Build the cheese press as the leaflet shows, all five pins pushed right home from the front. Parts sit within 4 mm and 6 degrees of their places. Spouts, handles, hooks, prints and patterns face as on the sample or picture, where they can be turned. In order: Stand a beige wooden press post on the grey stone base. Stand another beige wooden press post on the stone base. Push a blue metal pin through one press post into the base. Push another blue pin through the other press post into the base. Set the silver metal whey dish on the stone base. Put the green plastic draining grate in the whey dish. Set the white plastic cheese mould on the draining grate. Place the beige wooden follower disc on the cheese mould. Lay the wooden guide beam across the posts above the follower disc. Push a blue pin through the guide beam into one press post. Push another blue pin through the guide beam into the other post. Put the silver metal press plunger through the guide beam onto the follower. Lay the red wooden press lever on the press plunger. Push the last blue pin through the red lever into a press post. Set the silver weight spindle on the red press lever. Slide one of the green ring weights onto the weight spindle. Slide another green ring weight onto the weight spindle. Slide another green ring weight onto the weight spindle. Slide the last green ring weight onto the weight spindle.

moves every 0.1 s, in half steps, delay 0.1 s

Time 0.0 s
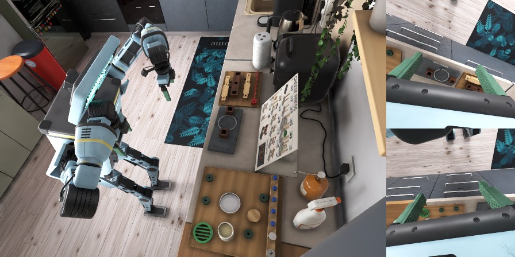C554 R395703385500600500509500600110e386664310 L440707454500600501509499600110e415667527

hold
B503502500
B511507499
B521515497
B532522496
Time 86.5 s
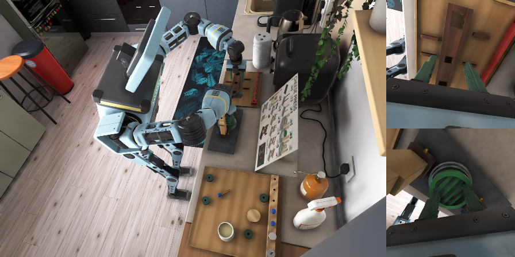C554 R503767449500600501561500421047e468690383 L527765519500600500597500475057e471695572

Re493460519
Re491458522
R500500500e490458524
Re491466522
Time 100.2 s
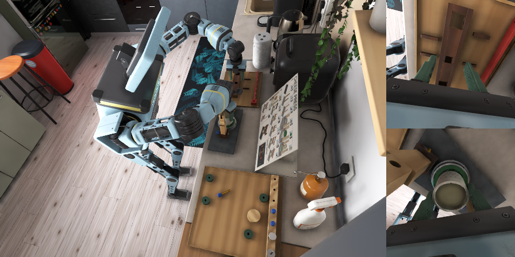C554 R503761449499600500561501421065e467684385 L527765519500600500597500475057e471695572

R500512498
R498510500
hold
hold
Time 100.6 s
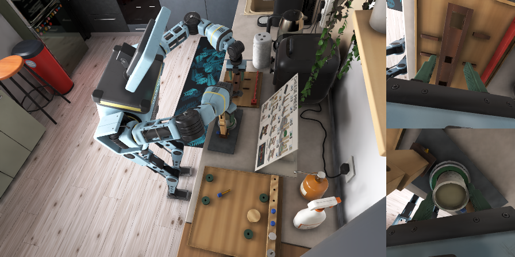C554 R503764449499600500561500421065e467685385 L527765519500600500597500475057e471695572

hold
R500500500498500500516
hold
hold
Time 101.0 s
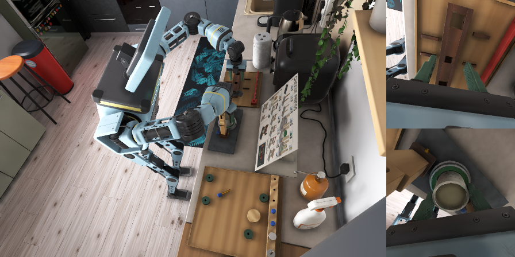C554 R503764449499600499561500421071e468685385 L527765519500600500597500475057e471695572

hold
hold
hold
R500484500
R500462500
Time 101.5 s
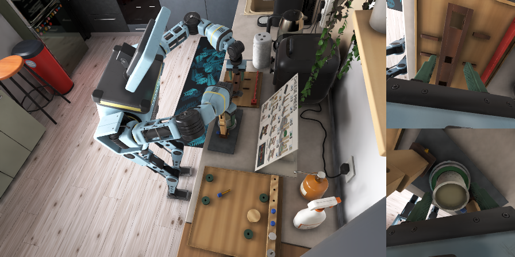C554 R503764449499600499561500421081e468685385 L527765519500600500597500475057e471695572

R500430500
R500406500
R500392500
R500388498502500502500
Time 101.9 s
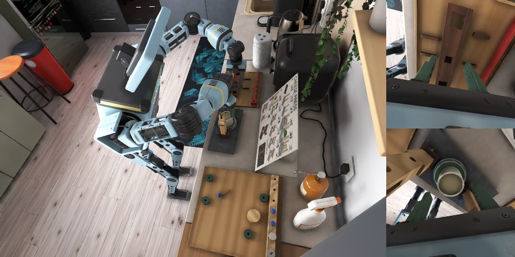C554 R503748449499600499561500421081e465679384 L527765519500600500597500475057e471695572

R496394487
R493404469e472452480
R485434436
R479468408
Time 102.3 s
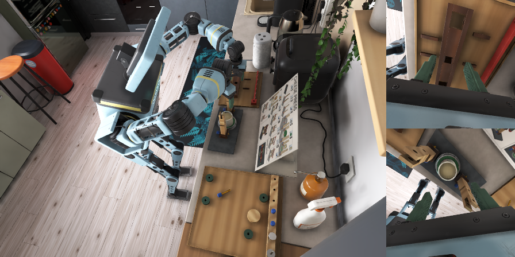C554 R502726444499600500561500421081e460669381 L527765519500600500597500475057e471695572

R480492392
R483500389498500500492
R492510390
R502518390
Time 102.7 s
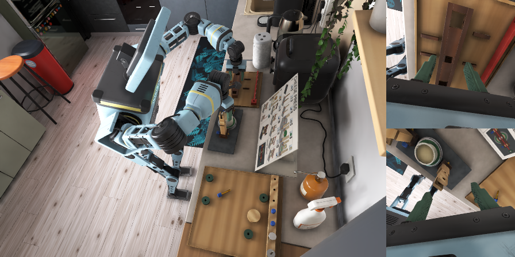C554 R498724424499600500561500421081e452667363 L527765519500600500597500475057e471695572

R512526392e467524435
R521530395e471524446
R525534394500502500500e474526452
R525534396
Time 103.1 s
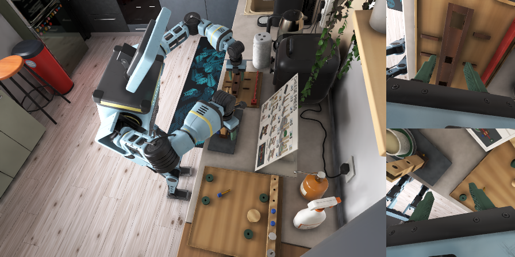C554 R502730398499600500561500421073e445673348 L527765519500600500597500475057e471696572

R526538398
R524542399
R524540399
R524542399
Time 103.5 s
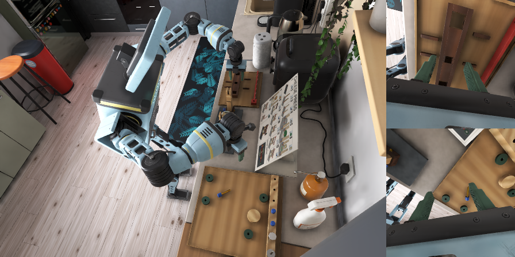C554 R507738376499600500561500421073e440680339 L527765519500600500597500475057e471695572

R524544401
R524546401
R524548403e501526492
R524550403e506526497
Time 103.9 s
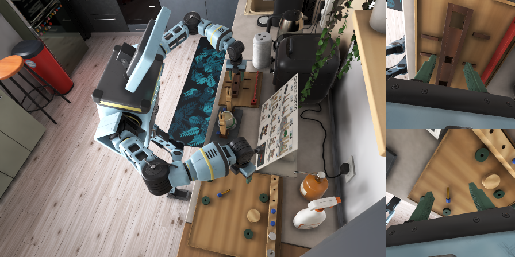C554 R513748355499600500561501421073e438687334 L527765519500600500597500475057e471695572

R525550405e510530500
R523552405e517534505
R523548409
R522542413
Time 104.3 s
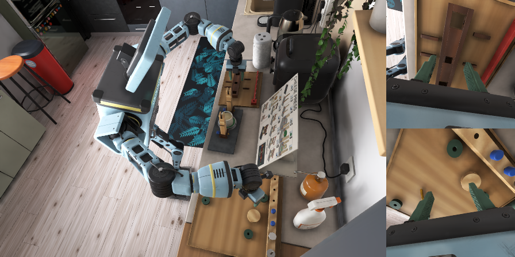C554 R518759334499600500561501420073e441694335 L527765519500600500597500475057e471696572

R517536434
R513524457
R507510483
R501502496
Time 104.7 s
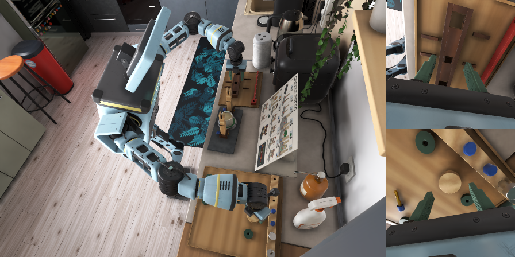C554 R521766321500600501561501420073e447701339 L527765519500600500597500475057e471695572

hold
hold
R500514502
R501528504
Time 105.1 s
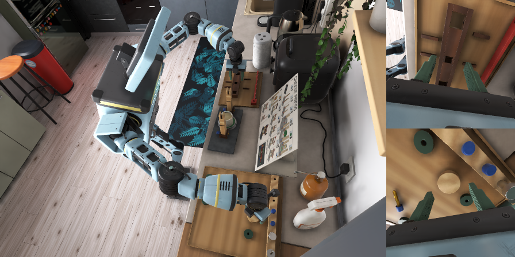C554 R521766321500600500561500420073e447701339 L527765519500600500597500475057e471695572

R501538506
R501538506
R501534504
R498526502
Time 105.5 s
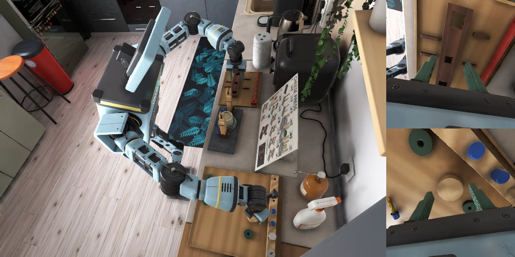C554 R522774322500600500561500420073e447705339 L527765519500600500597500475057e471695572

R500514500
hold
R500500500
R500502500500500500460
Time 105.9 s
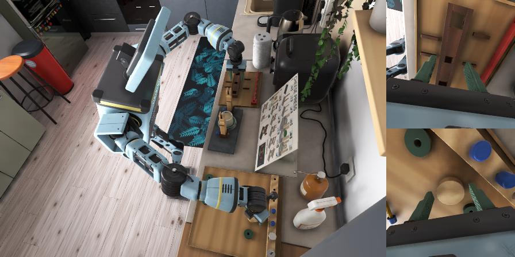C554 R522776322500600500561500420073e448706339 L527765519500600500597500475057e471695572

R500500500500500500460
R500500500500500500460
R500500500500500500460
R500500500500500500490
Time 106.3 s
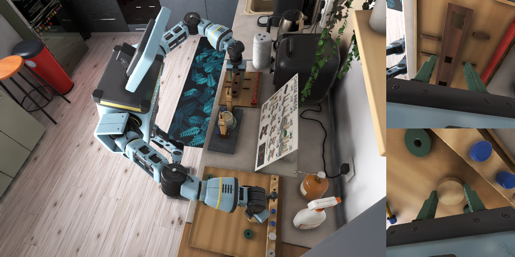C554 R522776322500600500561500420053e448706339 L527765519500600500597500475057e471695572

R500500500500500500490
R500500500500500500490
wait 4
R500484500
R500464502
R499434504
R496414511
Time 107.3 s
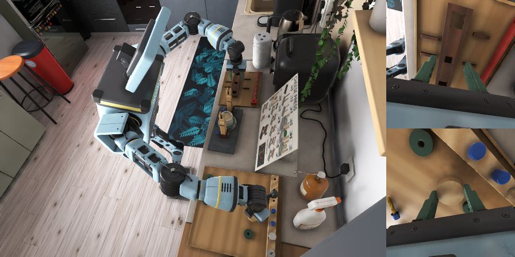C554 R522773322500600500561500420053e447705339 L527765519500600500597500475057e471695572

R491408532
R485418557
R480436576e471450487
R477452591
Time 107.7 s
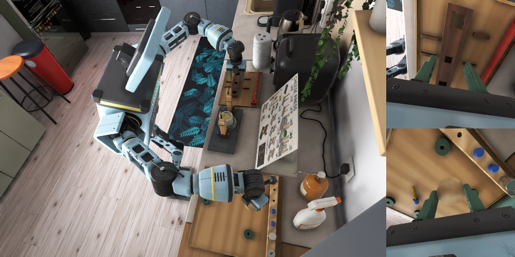C554 R520754329500600500561500421053e442695336 L527765519500600500597500475057e471695572

R474462598
R474462600502500500500
R474464600
R476464599
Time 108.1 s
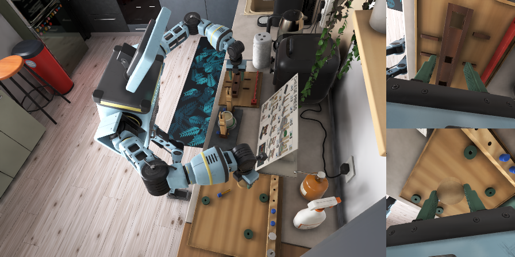C554 R513744352501600500561499421053e438687334 L527765519500600500597500475057e471696572

R476464599
R476462599e510468521
R474462600e510464525
R474464598e513468526
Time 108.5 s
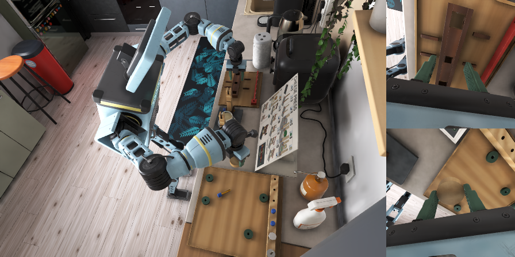C554 R507736373500600500561500421053e438681337 L527765519500600500597500475057e471696572

R474464600e515470530
R476462597502500500500e518470534
R474464600e521470539
R476464599e522468545
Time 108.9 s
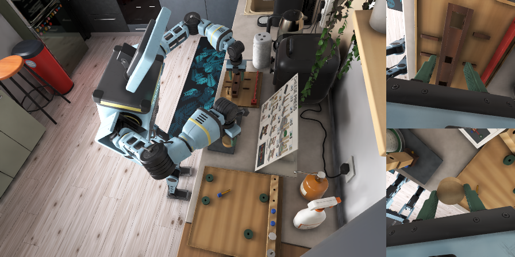C554 R501728394500600500561500421053e442674343 L527765519500600500597500475057e471696572

R481470603e527472552
R487472604e531472562
R497480606e534476569
R506488607e538482579
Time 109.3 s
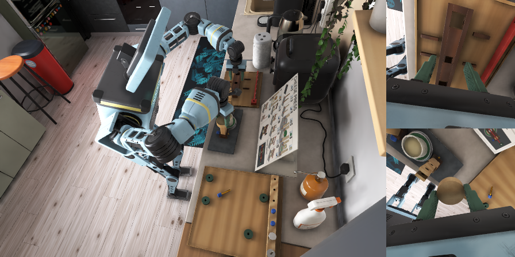C554 R497722416500600500561500421053e447668355 L527765519500600500597500475057e471695572

R514496607e539490585
R521504604e537498587
R522514596502498498500
R520530582
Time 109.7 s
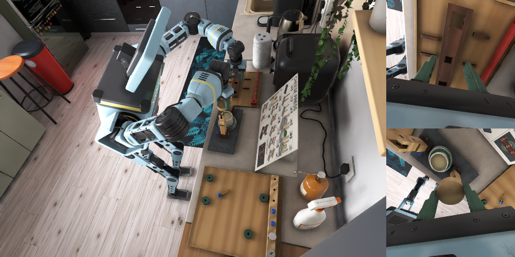C554 R500721439499600500561500421053e455665373 L527765519500600500597500475057e471695572

R513548555
R509562527
R503572508500500500500
R500574500
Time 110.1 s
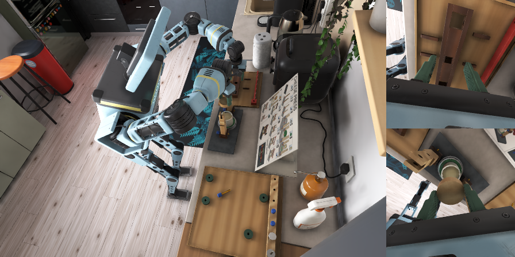C554 R503733449500600500561500421053e461670384 L527765519500600500597500475057e471695572

R500572498
R500570498
R500560500e509520503
R500542500
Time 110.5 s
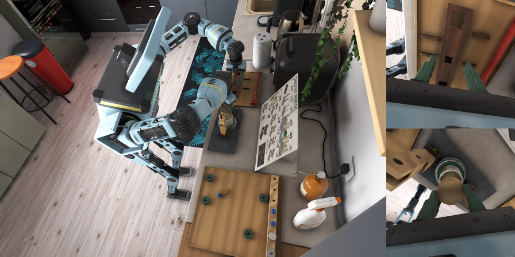C554 R503748449500600500561500421053e464677383 L527765519500600500597500475057e471695572

R500522500
hold
hold
hold
R500506500
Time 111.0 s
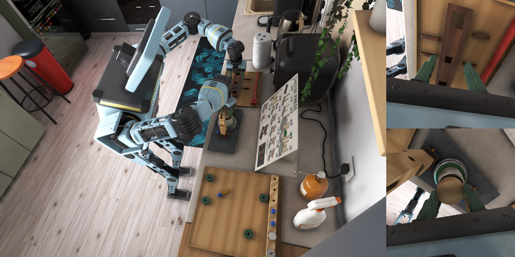C554 R503752449500600500561500421053e465679384 L527765519500600500597500475057e471695572

R500514500498500500500
R500520500
R502518500
R502516498
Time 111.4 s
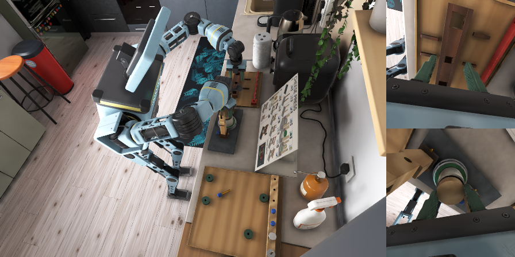C554 R503755449500600500561500421053e466680384 L527765519500600500597500475057e471695572

R500514498
hold
hold
R500500502
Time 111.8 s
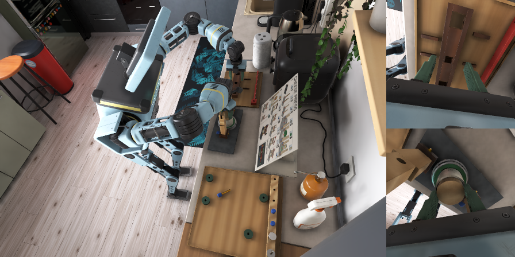C554 R503758449500600500561500421053e466682384 L527765519500600500597500475057e471695572

hold
R500500500
hold
R500500500500500500518
hold
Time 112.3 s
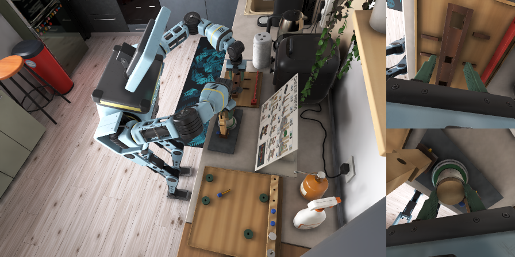C554 R503758449500600500561500421053e466682384 L527765519500600500597500475057e471695572

hold
hold
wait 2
L495512497
L493524493
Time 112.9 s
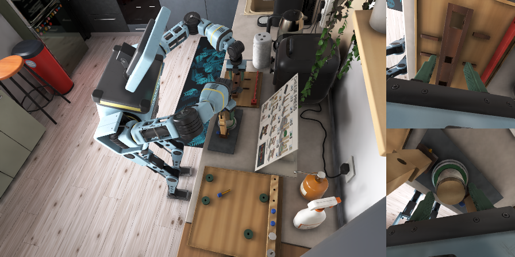C554 R503758449500600500561500421071e466682384 L527765519500600500597500475057e471695572

L493532493
L497532496500498500500
L498530498
L500526500
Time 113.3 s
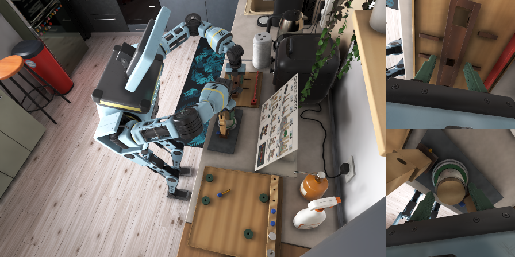C554 R503758449500600500561500421071e466682384 L526771518500600500597500475057e472698572

L500514500
L500506500
hold
L500500500500500500460
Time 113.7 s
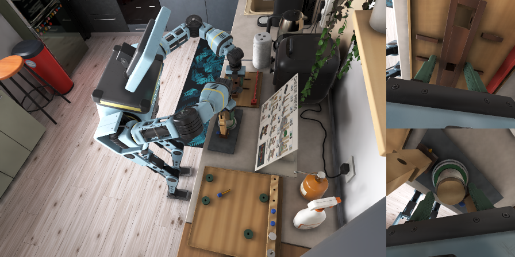C554 R503758449500600500561500421071e466682384 L525775518500600500597500476057e472700572

L500498500500500500460
L500498500500500500460
L500500500500500500490
L500500500500500500490
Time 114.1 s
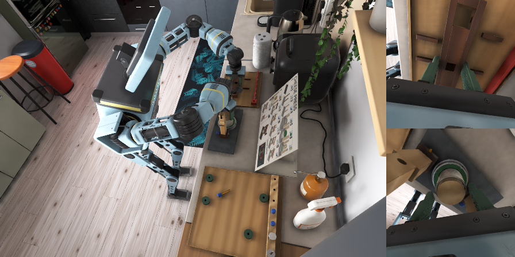C554 R503758449500600500561500421071e466682384 L525775518500600500597500476043e472700572

L500500500500500500490
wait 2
R500484500 L500482500e498486500
R500462500 L500462500e494476503
R500428500 L499430496e494468501
R498404498 L499408494502502502500e494464499
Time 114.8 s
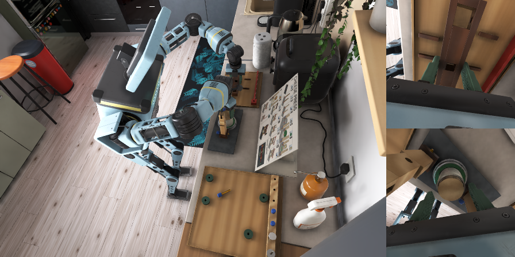C554 R503752449500600500561500421071e466680384 L525770518500600500597500476043e472697572

R497388496 L497394484503502504500e498454488
R496388487 L495394472501502508500
R490410453 L495396460502502512500
R482444416 L492404451505504515500
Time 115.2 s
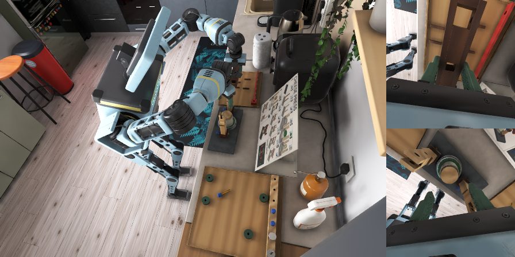C554 R502729447500600500561499421071e461670383 L525747514496600501597504474043e472688570

R478474390500498502500 L490406443507504515500e522456439
R474490383500494502463 L490406439505504515500e521454430
R474504393498480500500 L484418430504504513500e520462426
R478512406494468501500 L480436420504504512500e518470424
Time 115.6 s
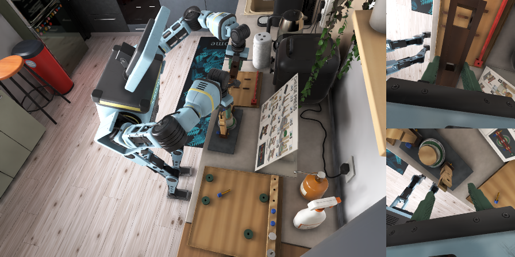C554 R497723424500600500564500424061e453667364 L522727501485599505595516472043e476679557

R484518428492462503500 L475464409e516478426
R489514449492460503500 L471480399500500502500e513482431
R491520459492460503500 L466498396e512488429
R494518463492460501500 L468502394e508490428
